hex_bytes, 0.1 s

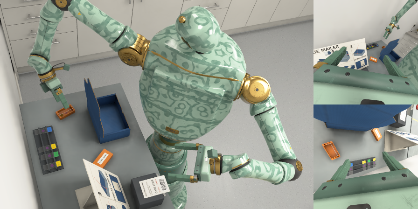R -228 1229 886, 43 82 -37, 46 -55 -69, 95. L 213 1019 534, -92 35 19, 23 7 97, 110. Base. Camera 1435, 12 80 59, 99 -15 0

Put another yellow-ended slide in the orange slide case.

81C83781E8497DD6B121E800800800800800800000800800800
